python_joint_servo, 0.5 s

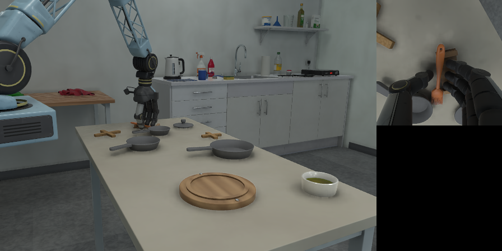R joints -20 39 5 107 3 31 -12, 650 292 28, 1 10 -99, 83 55 7, 26, tips 0 -26 176, 30 23 178, 0 23 178, -30 21 177. Torso joints 481. Camera -24 -959 336, 58 78 -22, 81 -59 1
arm.servo_j([-0.348, 0.686, 0.096, 1.864, 0.056, 0.539, -0.213])
arm.gripper.move(0.026)
arm.move_thumb(0.000, -0.026, 0.176)
arm.move_index(0.030, 0.023, 0.178)
arm.move_middle(0.000, 0.023, 0.178)
arm.move_ring(-0.030, 0.021, 0.177)
torso.move(0.481)

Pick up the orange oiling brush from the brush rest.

arm.servo_j([-0.342, 0.691, 0.100, 1.860, 0.059, 0.543, -0.218])
arm.gripper.move(0.008)
arm.move_thumb(0.000, -0.016, 0.176)
arm.move_index(0.030, 0.012, 0.178)
arm.move_middle(0.000, 0.014, 0.178)
arm.move_ring(-0.030, 0.017, 0.178)
